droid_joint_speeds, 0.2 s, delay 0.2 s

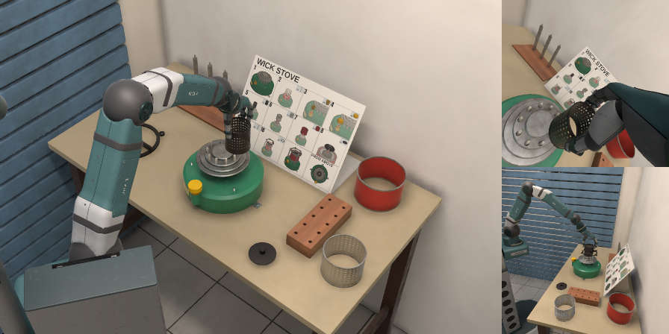R joints 45 24 101 18 0, 492 -413 264, 0 -1 -100, 71 -70 0, 69, tips 15 3 124, 21 87 125, 4 88 126. Torso joints 667. Base. Camera -827 -122 1427, 69 -17 -70, -24 -97 0

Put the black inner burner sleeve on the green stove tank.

[-0.08, 0.12, 0.06, -0.16, 0.04, 0.43, 0.000, 0.000, 0.000, 0.000, 0.000, 0.000, 0.000, 0.000, 0.000, 0.000, 0.000, 0.000, 0.00]
